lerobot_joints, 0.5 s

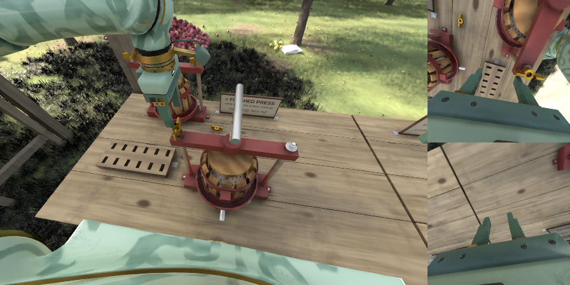R joints 103 79 -81 98 -134 131 -24, 420 -476 1096, 0 0 -100, 8 100 0, 36. L joints 114 42 -92 117 143 -113 26, 406 159 1106, 0 0 -100, -100 -7 0, 68. Torso joints 340. Base. Head 9 54. Camera 138 11 1366, 58 9 -81, 15 -99 0
{"right_j1.pos": 102.7, "right_j2.pos": 79.3, "right_j3.pos": -81.3, "right_j4.pos": 98.4, "right_j5.pos": -134.4, "right_j6.pos": 131.5, "right_j7.pos": -23.7, "right_grip.pos": 33, "left_j1.pos": 113.8, "left_j2.pos": 42.1, "left_j3.pos": -91.7, "left_j4.pos": 116.8, "left_j5.pos": 142.8, "left_j6.pos": -113.4, "left_j7.pos": 26.0, "left_grip.pos": 62, "t1.pos": 339.8, "forward.pos": 0.0, "left.pos": 0.0, "turn_left.pos": 0.0, "pan.pos": 8.7, "tilt.pos": 53.9}

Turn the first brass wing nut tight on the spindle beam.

{"right_j1.pos": 102.6, "right_j2.pos": 79.3, "right_j3.pos": -81.2, "right_j4.pos": 98.5, "right_j5.pos": -134.4, "right_j6.pos": 131.5, "right_j7.pos": -23.6, "right_grip.pos": 33, "left_j1.pos": 113.1, "left_j2.pos": 33.6, "left_j3.pos": -90.7, "left_j4.pos": 114.6, "left_j5.pos": 141.9, "left_j6.pos": -111.8, "left_j7.pos": 31.5, "left_grip.pos": 62, "t1.pos": 340.1, "forward.pos": 0.0, "left.pos": 0.0, "turn_left.pos": 0.0, "pan.pos": 8.6, "tilt.pos": 54.0}
